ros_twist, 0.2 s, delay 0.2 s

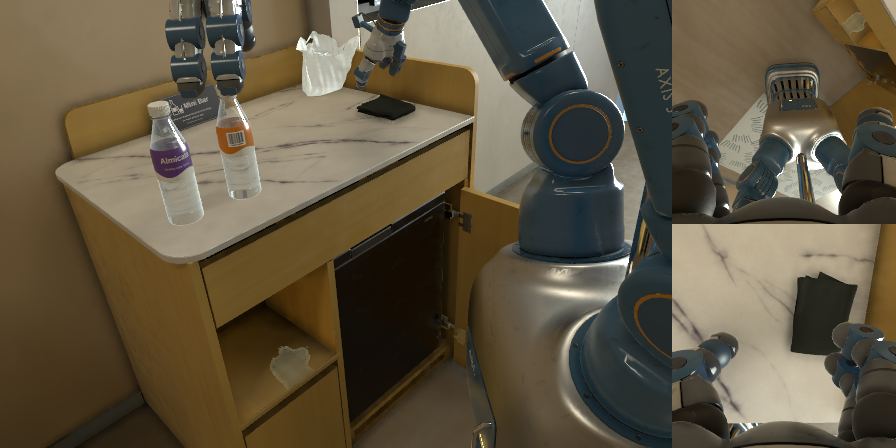R 297 -694 915, 26 -38 -89, -65 -75 13, 74, tips 0 -49 116, 15 48 117, -15 48 118. L 445 56 1148, 0 0 -100, -1 -100 0, 115, tips 0 72 116, 15 -71 117, -15 -71 117. Camera 331 531 1247, 6 -86 -51, -100 -3 -8

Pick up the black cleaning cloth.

right_twist: {linear: {x: -0.041, y: -0.142, z: -0.052}, angular: {x: 0.28, y: 0.17, z: 0.02}}
right_gripper: {position: 0.074}
right_thumb: {thumb_x: 0.000, thumb_y: 0.000, thumb_z: 0.000}
right_index: {index_x: 0.000, index_y: 0.000, index_z: 0.000}
right_middle: {middle_x: 0.000, middle_y: 0.000, middle_z: 0.000}
left_twist: {linear: {x: 0.000, y: 0.000, z: 0.000}, angular: {x: 0.00, y: 0.00, z: 0.00}}
left_gripper: {position: 0.115}
left_thumb: {thumb_x: 0.000, thumb_y: 0.000, thumb_z: 0.000}
left_index: {index_x: 0.000, index_y: 0.000, index_z: 0.000}
left_middle: {middle_x: 0.000, middle_y: 0.000, middle_z: 0.000}
